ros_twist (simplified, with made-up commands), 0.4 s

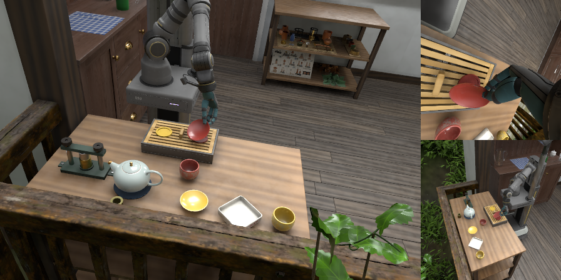R 346 277 111, 70 -4 -72, -58 56 -59, 0, tips 13 33 104, 18 44 105, 3 44 105. Base. Camera 1300 396 768, -79 -8 -61, -17 98 9

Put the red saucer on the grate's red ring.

twist: {linear: {x: -0.016, y: 0.010, z: -0.068}, angular: {x: 0.00, y: 0.00, z: 0.00}}
gripper: {position: 0.000}
thumb: {thumb_x: 0.000, thumb_y: 0.000, thumb_z: 0.000}
index: {index_x: 0.000, index_y: 0.000, index_z: 0.000}
middle: {middle_x: 0.000, middle_y: 0.000, middle_z: 0.000}
cmd_vel: {linear: {x: 0.000, y: 0.000}, angular: {z: 0.000}}
